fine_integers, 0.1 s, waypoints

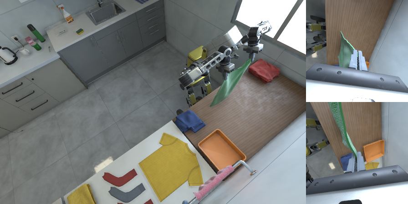R 304 -100 449, 35 1 -94, 94 1 35, 4. L 300 171 450, 35 1 -94, 94 2 35, 3. Base. Camera 662 -808 1345, -49 17 -86, 54 83 -14
30371,-10030,44920,20173,20452,3698,384,29966,17090,44983,20096,20459,3729,251,0,0,0

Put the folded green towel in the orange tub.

29934,-9816,43715,20146,20393,3792,597,29492,16995,43277,20088,20431,3775,14,13,-1,2
